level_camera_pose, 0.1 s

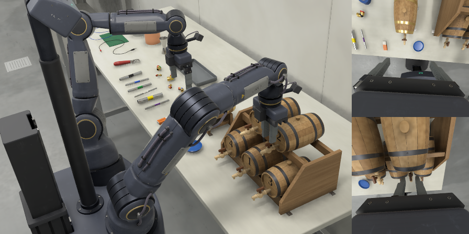R 208 823 1080, 0 100 0, 44 0 -90, 26. L -53 771 1372, 0 100 0, 44 0 -90, 110. Camera 1887, -5 56 83, 100 9 0
R552706520500600500544500410026 L487693593500600500544500410110

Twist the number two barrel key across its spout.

R552711520500600500544500410026
